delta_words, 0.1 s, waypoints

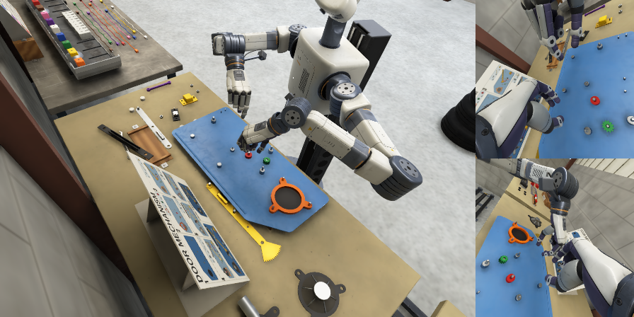R 48 596 700, -1 95 -31, 24 -30 -93, 17, tips 15 24 125, 15 69 126, 6 43 74, -10 40 66, -22 39 59. L 90 662 591, 0 100 0, 98 0 -19, 27, tips 15 -26 124, 24 -67 126, 6 -67 125, -10 -40 66, -21 -39 59. Base. Camera 826, 5 77 63, 100 -6 0

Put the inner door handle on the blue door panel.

R left 41 down 2 away 30 tipaway 12 cw 16 tipright 3 close 1t500500500i500500500m500500499r500500501l501499500 L right 0 tipaway 0 open 1t500500500i500499499r500500500l500500500 B500500500
